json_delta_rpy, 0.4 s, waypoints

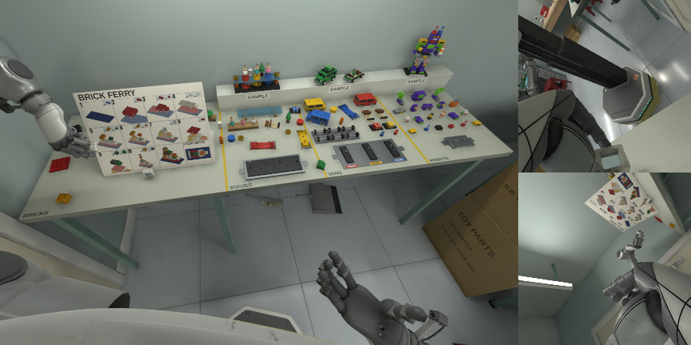R 228 -133 334, 13 28 95, 43 85 -31, 104, tips 9 -10 133, 25 112 135, 7 113 135, -11 113 131. L 492 611 193, 32 -23 -92, 80 58 14, 16, tips 14 -25 134, 17 -65 136, 7 -49 68, -11 -47 60. Base. Camera 125 17 702, 59 11 -80, 19 -98 0

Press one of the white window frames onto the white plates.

{"right": {"position": {"x": 0.0, "y": 0.1, "z": 0.0}, "rotation": {"roll": 0.0, "pitch": -0.1, "yaw": 0.0}, "thumb": {"thumb_x": 0.0, "thumb_y": 0.1, "thumb_z": 0.0}, "index": {"index_x": 0.0, "index_y": -0.1, "index_z": 0.0}, "middle": {"middle_x": 0.0, "middle_y": -0.1, "middle_z": 0.0}, "ring": {"ring_x": 0.0, "ring_y": -0.1, "ring_z": 0.0}}, "left": {"position": {"x": -6.9, "y": 10.5, "z": -29.1}, "rotation": {"roll": -8.1, "pitch": -3.0, "yaw": 27.1}, "grip": 0.02, "thumb": {"thumb_x": 4.0, "thumb_y": -39.0, "thumb_z": -14.0}, "index": {"index_x": 7.2, "index_y": 36.1, "index_z": -19.0}, "middle": {"middle_x": 0.0, "middle_y": -0.1, "middle_z": 0.2}, "ring": {"ring_x": 0.0, "ring_y": -0.1, "ring_z": 0.0}}, "base": {"forward": -0.1, "left": 0.1, "turn_left": 0.0}}
